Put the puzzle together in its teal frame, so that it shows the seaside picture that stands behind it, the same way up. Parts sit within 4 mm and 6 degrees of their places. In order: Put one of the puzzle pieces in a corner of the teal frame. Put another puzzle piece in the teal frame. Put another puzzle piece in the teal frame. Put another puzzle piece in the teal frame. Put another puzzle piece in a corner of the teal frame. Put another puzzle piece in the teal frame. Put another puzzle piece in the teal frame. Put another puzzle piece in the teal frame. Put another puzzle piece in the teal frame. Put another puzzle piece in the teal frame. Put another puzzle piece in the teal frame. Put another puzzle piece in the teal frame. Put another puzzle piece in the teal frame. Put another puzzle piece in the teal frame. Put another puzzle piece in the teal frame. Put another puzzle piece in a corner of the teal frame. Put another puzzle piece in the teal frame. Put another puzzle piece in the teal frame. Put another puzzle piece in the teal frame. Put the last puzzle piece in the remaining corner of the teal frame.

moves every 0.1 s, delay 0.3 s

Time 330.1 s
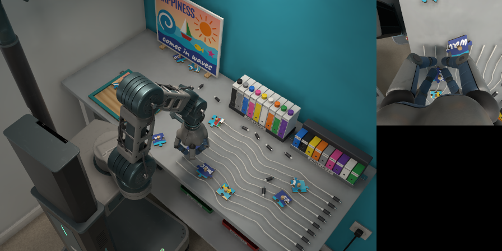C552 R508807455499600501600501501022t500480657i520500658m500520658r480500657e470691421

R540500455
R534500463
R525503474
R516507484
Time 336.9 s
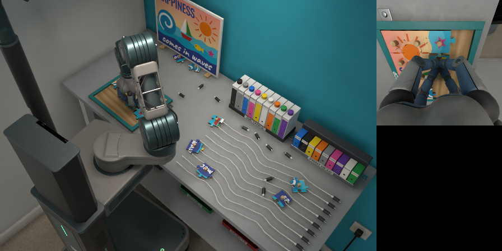C552 R445812527500600500400500498007t500487657i512500657m500513657r487500657e465699476

R500505499
R500506499
R500506499
R500506499
R500505500
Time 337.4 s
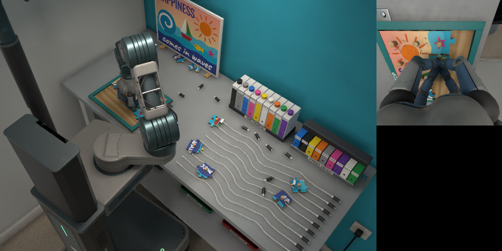C552 R445813527500600500400500498007t500487657i512500657m500513657r487500657e465700477

hold
hold
hold
hold
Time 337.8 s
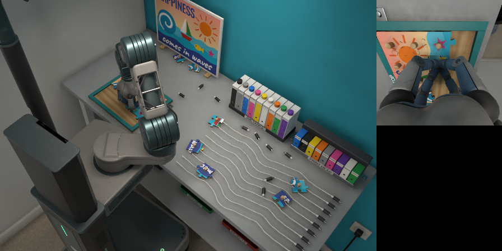C552 R445815527500600500400500498007t500487657i512500657m500513657r487500657e464701478

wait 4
Rt500505497i490500495m500490495r509500495
Rt500501499i498500499m500498499r502500499
Rt500498500i502500500m500502500r498500500
Rt500497500i504500500m500504500r497500500
hold
Ri502500500
R500498500t500496500i505500500m500503500r497500500
R500494500m500503500
R502489500500501500500m500503500r497500500
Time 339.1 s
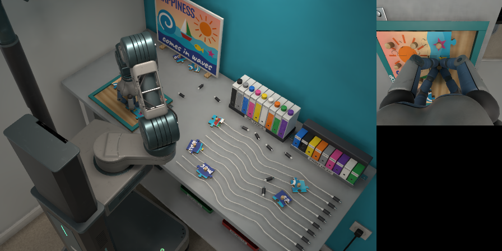C552 R445815527500600500400500498013t500484657i516500657m500516657r484500657e464701478

R507486499500503500500
R514485497500506500500
R526486494500511500500
R538488492500517500500t500499500
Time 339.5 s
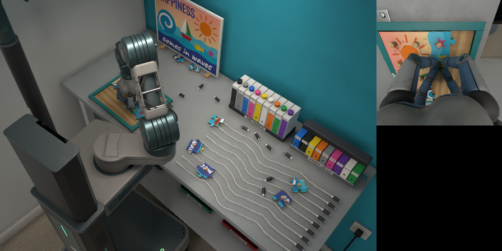C552 R445812527500600500400500499020t500480657i520500657m500519657r481500657e465700477

R550494490500522500500
R559498489500526500500
R563500488500528500500
R564500487500528500500
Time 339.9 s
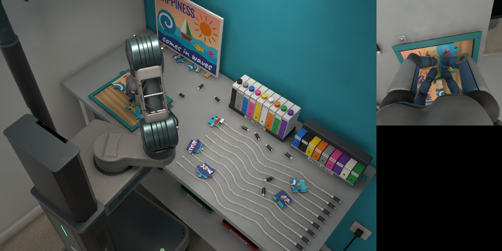C552 R458807524500600500402500518021t500480657i520500657m500520657r480500657e470697470

R565500487500528500500
R565500487499528499500e519506491
R565500487499528499500
R564500487500529499500
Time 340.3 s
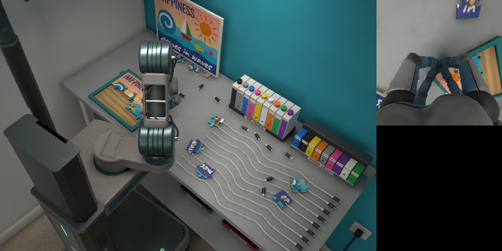C552 R484807518499600500417499555022t500479657i520500657m500520657r480500657e478696463

R563500488500528500500
R559500488500526500500
R551500489500522499500
R540501492500517499500
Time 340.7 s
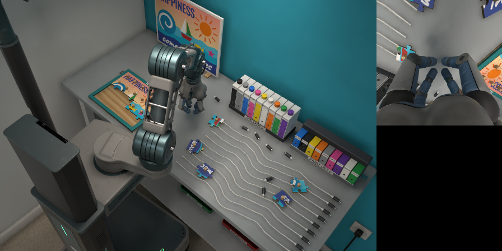C552 R511807512500600500446500584022t500479657i520500657m500520657r480500657e487698460

R526505496500511499500
R515507498500507499500
R506505499
hold
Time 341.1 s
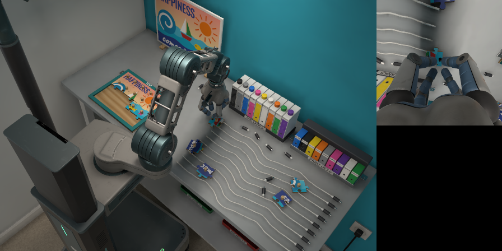C552 R531807508499600500473500596022t500479657i520500657m500520657r480500657e496701460

hold
hold
hold
R500507500
R500514500t500499500
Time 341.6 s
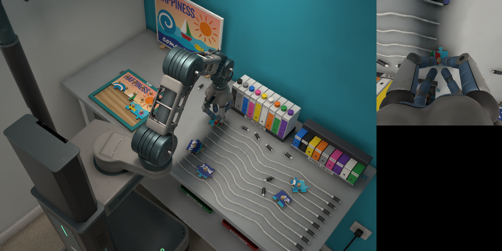C552 R533809507500600500477500597022t500479657i520500657m500520657r480500657e498702460

R500517500t500502499i495500498m500495498r504500498
R500515500t500502500i498500500m500498500r501500500
R500511500t500502500i496500499m500496499r503500499
R500507500t500502501i498500501m500498501r501500501
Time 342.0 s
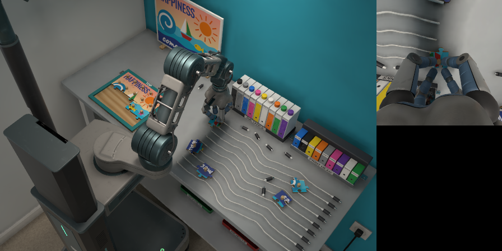C552 R533813507500600500477500597022t500479657i520500657m500520657r480500657e499703462

Rt500503501i497500501m500497501r502500501
Rt500504500i497500501m500497501r502500501
Rt500505500i496500501m500496501r503500501
Rt500505500i495500500m500495500r504500500
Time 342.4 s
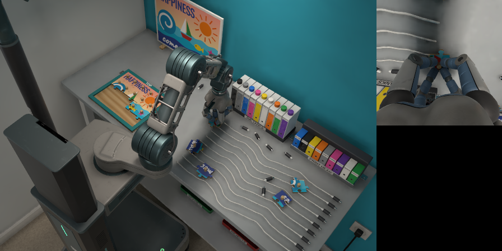C552 R533817507500600500477500597016t500482657i516500657m500516657r483500656e501705464

Rt500501500i495500500m500497500r504500500
Rt500501499i497500499m500497499r502500499
Rt500505497i492500495m500492495r507500496
R500501500t500509495i487500492m500486492r512500493
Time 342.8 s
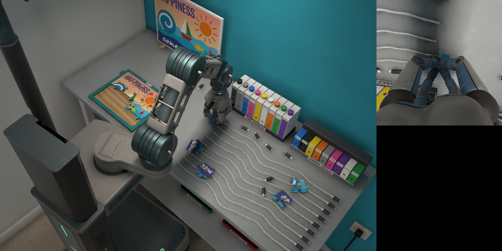C552 R533817507500600500477500597009t500486658i513500659m500513658r485500658e501705464

Rt500511495i484500491m500484491r515500492
Rt500510495
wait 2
R500494500
R499487500
R494480502500498500500
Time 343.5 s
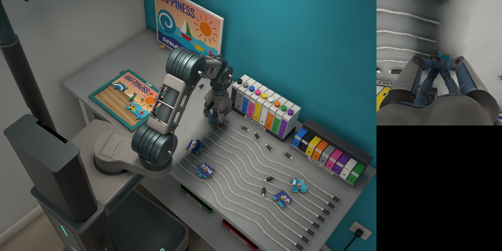C552 R533817507500600500477500597007t500487657i512500657m500512657r486500657e501705464

R486478504500494500500e487492490
R472481508500489500500
R459486511500484500500
R445493515500479500500
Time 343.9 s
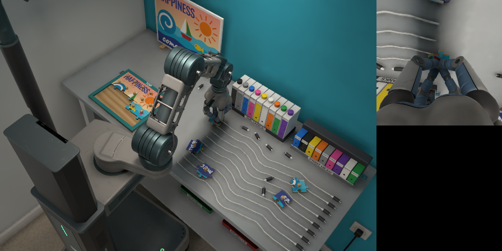C552 R533812508500600500476500597007t500487657i512500657m500512657r486500657e499703462

R436498518500475501500
R431500519500473501500
R431500519500472500500
R431500519500472500500
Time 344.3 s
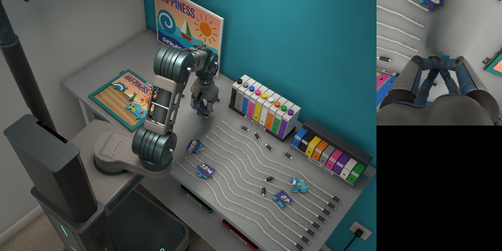C552 R517806512501600500455500589006t500487657i512500657m500512657r486500657e490699460

R430500519499473501500e478502515
R430500519499473501500
R430500518500473500500
R431500519500473500500
